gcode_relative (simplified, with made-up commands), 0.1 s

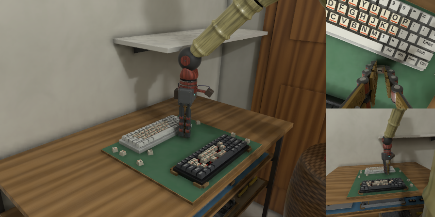R 535 249 37, -1 1 -100, 57 -82 -1, 14. Camera -173 912 512, 73 -57 -37, -61 -79 2

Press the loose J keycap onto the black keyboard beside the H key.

G91 G1 X0.0 Y0.0 Z0.0 A0.0 B0.0 C0.0 S11.0
